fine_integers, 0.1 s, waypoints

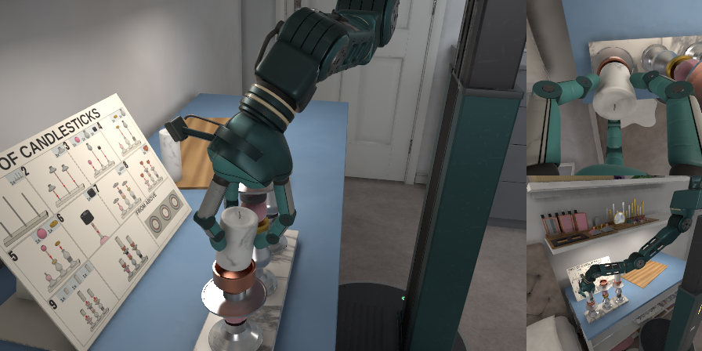R 255 591 971, 17 -4 -99, -50 -87 -5, 42, tips 0 -29 152, 26 15 152, -26 15 152. Base. Camera 112 1040 1285, 21 -87 -45, -97 -24 1
25536,59112,97091,-30163,8128,-2683,4234,0,-2873,15203,2617,1511,15209,-2552,1473,15187,0,0,0

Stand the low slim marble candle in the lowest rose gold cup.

25550,59141,96347,-30224,8142,-2753,2776,0,-1723,14818,1263,717,14614,-1153,474,14589,-8,-1,1
